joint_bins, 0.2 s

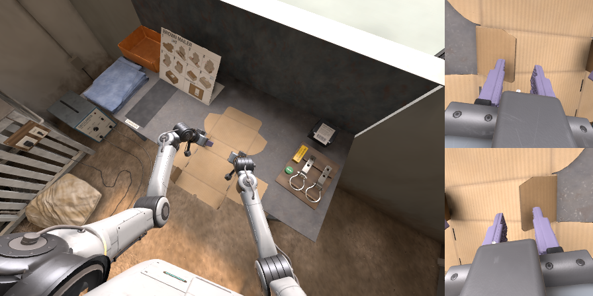R joints 7 -9 -29 72 7 -54 30, 499 48 875, 41 23 -88, -6 -96 -28, 40. L joints 13 -4 23 70 -47 -64 9, 530 218 876, 29 -37 -88, -29 -91 28, 40. Torso joints 623. Base. Camera 213 19 1730, 34 12 -93, 34 -94 0

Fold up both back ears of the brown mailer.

142 129 113 103 121 141 154 108 125 129 115 121 144 140 123 108 128 128 128 128
